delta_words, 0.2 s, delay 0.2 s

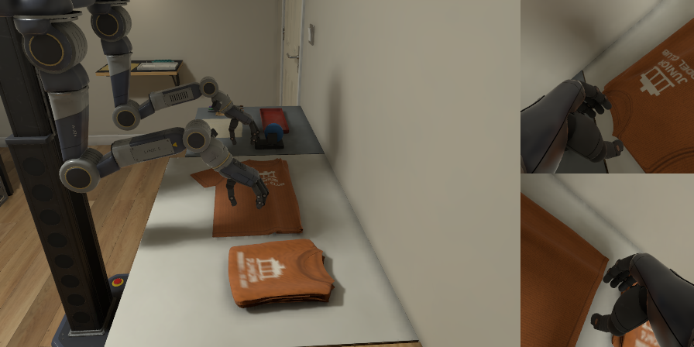R -38 556 879, 2 100 0, 100 -2 6, 52, tips 15 14 124, 21 80 125, 4 80 126, -13 80 122, -27 83 110. L -62 556 1299, 2 100 0, -100 2 -6, 52, tips 14 -14 124, 21 -80 126, 4 -81 125, -13 -81 121, -28 -83 110. Base. Camera 661, 0 47 88, 100 0 0

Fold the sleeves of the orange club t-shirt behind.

R left 10 down 28 away 1 tipaway 0 open 1t500499500i500500500m500500500r500500500 L left 11 down 28 near 1 tipaway 0 open 1t500500500i500499500m500500500r500500500l500500500 B500500500
